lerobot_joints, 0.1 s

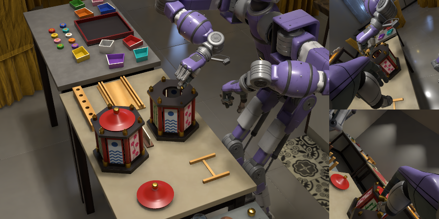R joints 123 14 -107 130 17 -89 94, 460 92 215, 57 6 -82, 71 45 54, 5, tips 16 31 124, 16 59 126, 6 44 69, -10 41 61. L joints 110 95 -76 123 121 -70 -45, 347 293 222, 0 0 -100, -34 94 0, 31, tips 15 -24 125, 24 -70 125, 6 -70 126, -10 -41 66. Torso joints 444. Base. Camera 1097 1449 1270, -30 -73 -61, -92 40 -2
{"right_j1.pos": 122.8, "right_j2.pos": 14.4, "right_j3.pos": -106.9, "right_j4.pos": 129.8, "right_j5.pos": 16.5, "right_j6.pos": -89.0, "right_j7.pos": 93.9, "right_grip.pos": 5, "right_thumb_x.pos": 15.9, "right_thumb_y.pos": 31.3, "right_thumb_z.pos": 124.0, "right_index_x.pos": 15.6, "right_index_y.pos": 59.3, "right_index_z.pos": 125.5, "right_middle_x.pos": 6.4, "right_middle_y.pos": 43.7, "right_middle_z.pos": 68.6, "right_ring_x.pos": -10.1, "right_ring_y.pos": 41.1, "right_ring_z.pos": 60.8, "left_j1.pos": 110.5, "left_j2.pos": 95.4, "left_j3.pos": -76.4, "left_j4.pos": 123.3, "left_j5.pos": 120.7, "left_j6.pos": -70.2, "left_j7.pos": -44.6, "left_grip.pos": 32, "left_thumb_x.pos": 14.8, "left_thumb_y.pos": -23.9, "left_thumb_z.pos": 124.7, "left_index_x.pos": 24.2, "left_index_y.pos": -69.8, "left_index_z.pos": 125.4, "left_middle_x.pos": 6.3, "left_middle_y.pos": -70.0, "left_middle_z.pos": 125.9, "left_ring_x.pos": -10.0, "left_ring_y.pos": -40.6, "left_ring_z.pos": 65.8, "t1.pos": 443.7, "forward.pos": 0.0, "left.pos": 0.0, "turn_left.pos": 0.0}

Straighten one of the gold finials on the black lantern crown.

{"right_j1.pos": 124.7, "right_j2.pos": 10.7, "right_j3.pos": -109.4, "right_j4.pos": 128.1, "right_j5.pos": 18.2, "right_j6.pos": -90.3, "right_j7.pos": 87.9, "right_grip.pos": 0, "right_thumb_x.pos": 15.8, "right_thumb_y.pos": 35.3, "right_thumb_z.pos": 123.1, "right_index_x.pos": 16.8, "right_index_y.pos": 54.8, "right_index_z.pos": 124.0, "right_middle_x.pos": 6.4, "right_middle_y.pos": 43.7, "right_middle_z.pos": 68.9, "right_ring_x.pos": -10.1, "right_ring_y.pos": 40.6, "right_ring_z.pos": 61.5, "left_j1.pos": 110.3, "left_j2.pos": 95.4, "left_j3.pos": -76.6, "left_j4.pos": 123.2, "left_j5.pos": 120.7, "left_j6.pos": -70.0, "left_j7.pos": -44.7, "left_grip.pos": 33, "left_thumb_x.pos": 14.9, "left_thumb_y.pos": -23.1, "left_thumb_z.pos": 124.7, "left_index_x.pos": 24.2, "left_index_y.pos": -69.8, "left_index_z.pos": 125.4, "left_middle_x.pos": 6.3, "left_middle_y.pos": -70.0, "left_middle_z.pos": 125.9, "left_ring_x.pos": -10.0, "left_ring_y.pos": -40.6, "left_ring_z.pos": 65.8, "t1.pos": 445.0, "forward.pos": 0.3, "left.pos": 0.0, "turn_left.pos": 0.0}
